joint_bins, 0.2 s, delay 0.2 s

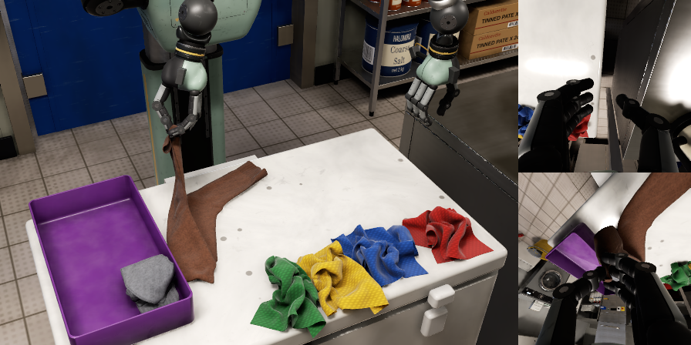R joints 142 19 -127 133 -71 19 130, 428 -205 1047, 19 -37 -91, 56 80 -21, 0, tips 0 -6 143, 23 5 144, 0 12 147, -23 4 145. L joints 128 46 -135 93 -73 24 41, 555 369 1002, 0 1 -100, 0 100 1, 34, tips 0 26 145, 23 -25 147, 0 -25 147, -23 -25 147. Torso joints 716. Base. Camera 1524 -527 1780, -72 34 -60, 43 90 0

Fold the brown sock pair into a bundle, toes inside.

129 129 128 132 134 129 132 0 128 128 128 128 128 128 128 128 128 128 128 128 128 128 128 128 128 128 128 68 128 128 128 128 128 128 128 128 128 128 128 128 128 128 128 128
